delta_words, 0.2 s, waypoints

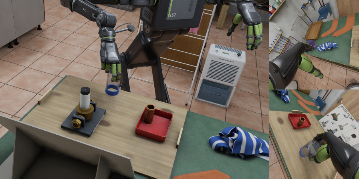R -11 635 993, 3 100 0, 28 -1 -96, 49, tips 15 15 124, 24 80 125, 6 78 125, -10 40 59, -21 40 54. L 455 414 989, 0 100 0, -43 0 90, 96, tips 15 12 123, 21 -106 124, 4 -106 125, -13 -107 122, -28 -104 102. Base. Camera 777, 7 57 82, 99 -12 0

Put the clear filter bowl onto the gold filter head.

R left 2 up 42 near 2 ccw 11 close 15t502523495i499486498m500490498r500501497l500500499 L up 1
